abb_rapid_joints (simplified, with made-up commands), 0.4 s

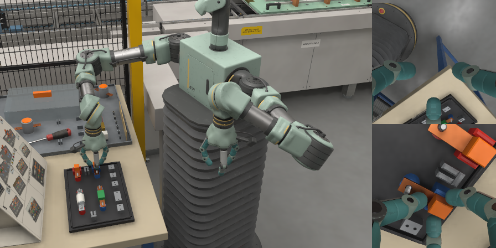R joints 83 30 -99 100 -128 95 -27, 489 -127 911, 1 -3 -100, -33 -94 2, 25, tips 0 -17 146, 21 11 146, -17 10 146. L joints 96 78 -63 131 -127 149 57, 300 371 1159, 0 0 -100, 50 87 0, 47, tips 0 32 146, 27 -16 146, -27 -16 147. Torso joints 428. Base. Camera 1025 1187 2027, -49 -67 -56, -82 57 3
T_ROB_R: MoveAbsJ [83.2,29.5,-99.5,100.1,-128.3,95.5,-27.5], v10, fine, tool0;
T_ROB_R: g_MoveTo 24.6;
T_ROB_R: Set_thumb [0.0,-17.3,145.6];
T_ROB_R: Set_index [20.6,11.3,146.4];
T_ROB_R: Set_middle [-17.5,9.9,146.3];
T_ROB_L: MoveAbsJ [95.9,78.1,-63.2,131.0,-127.2,148.7,57.5], v10, fine, tool0;
T_ROB_L: g_MoveTo 46.9;
T_ROB_L: Set_thumb [0.0,31.5,146.2];
T_ROB_L: Set_index [27.2,-15.7,146.3];
T_ROB_L: Set_middle [-27.1,-16.1,147.0];
Set_torso [428.1];
Set_base [0.0,0.0,0.0];

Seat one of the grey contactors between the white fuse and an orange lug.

T_ROB_R: MoveAbsJ [84.6,29.9,-99.2,100.6,-127.5,96.5,-28.0], v20, fine, tool0;
T_ROB_R: g_MoveTo 28.4;
T_ROB_R: Set_thumb [0.0,-22.1,146.2];
T_ROB_R: Set_index [19.4,11.0,146.5];
T_ROB_R: Set_middle [-19.8,11.6,146.6];
T_ROB_L: g_MoveTo 47.1;
T_ROB_L: Set_thumb [0.0,31.6,146.2];
T_ROB_L: Set_index [27.8,-16.1,147.0];
T_ROB_L: Set_middle [-27.4,-16.2,147.1];
Set_base [0.1,0.1,0.0];
